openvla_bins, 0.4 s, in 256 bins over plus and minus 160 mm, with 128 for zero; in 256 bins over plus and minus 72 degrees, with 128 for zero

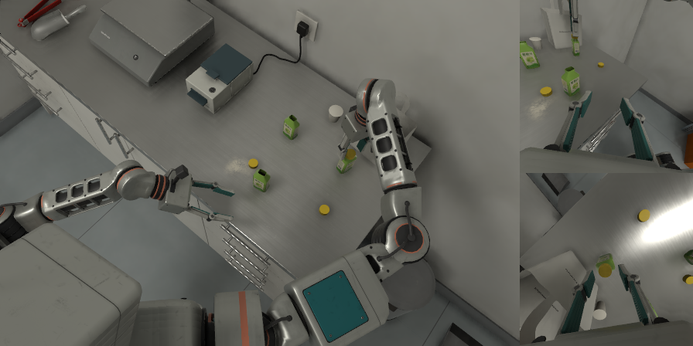R 266 -67 1221, -2 42 91, -91 37 -19, 54. L -91 87 1149, 85 27 45, -5 89 -44, 64. Camera 1175, 4 -44 -90

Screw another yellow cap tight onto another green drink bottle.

112 160 118 149 128 71 95 128 128 128 128 128 128 114
